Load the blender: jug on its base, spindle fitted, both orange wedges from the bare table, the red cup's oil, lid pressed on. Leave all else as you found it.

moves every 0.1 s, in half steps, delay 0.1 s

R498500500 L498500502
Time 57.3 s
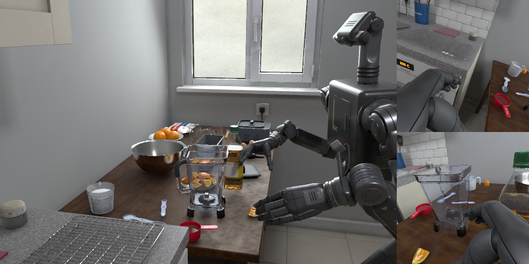C515 R559623588478568430403477509096t515488623i521606624m504606625r487607622l472604602e664625632 L553602458463563569591510540096t515512623i521394624m504394625r487393622l472396602e650627448

E490500
E466500
L498498500 E433500
E402500
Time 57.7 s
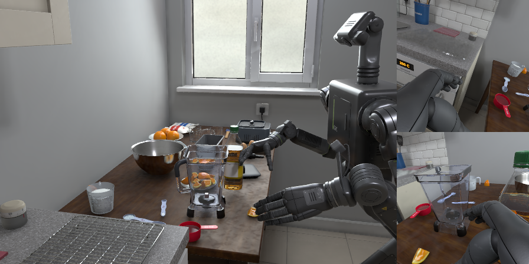C515 R559623588478568430403477509096t515488623i521606624m504606625r487607622l472604602e664625632 L553602458463563569591510540096t515512623i521394624m504394625r487393622l472396602e650627448

E382500
E377500
E389500
E416500
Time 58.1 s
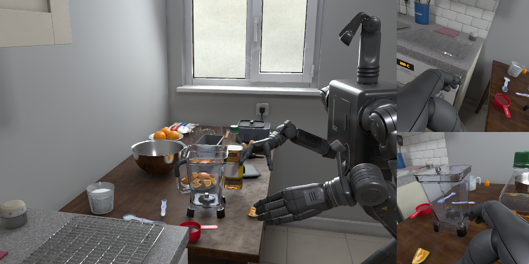C515 R559623588478568430403477509096t515488623i521606624m504606625r487607622l472604602e664625632 L553602458463563569591510540096t515512623i521394624m504394625r487393622l472396602e650627448

E451500
hold
hold
hold
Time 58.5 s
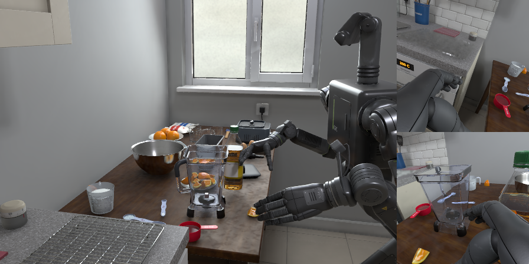C515 R559623588478568430403477509096t515488623i521606624m504606625r487607622l472604602e664625632 L553602458463563569591510540096t515512623i521394624m504394625r487393622l472396602e650627448

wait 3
R498498501 L498498501
R498488501e501480517 L498488501e509482492
R498472501e502460530 L498472501e515462484
R498458501e502446533 L498456501e517446480
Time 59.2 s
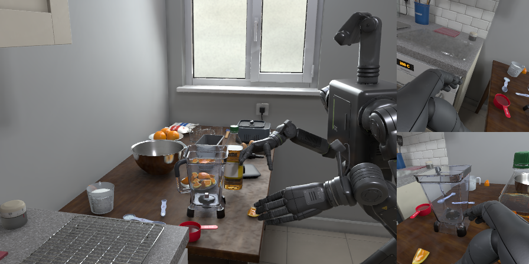C515 R559621588478568430403477509096t515488623i521606624m504606625r487607622l472604602e664621635 L553600458463563569591510540096t515512623i521394624m504394625r487393622l472396602e651623446

R498450501e498442531 L498450501e514442480
R498448501e496444527 L497448500e510442481
R497456500e500448518 L497456500e509450489
R497458500e502450514 L497458500e510452494
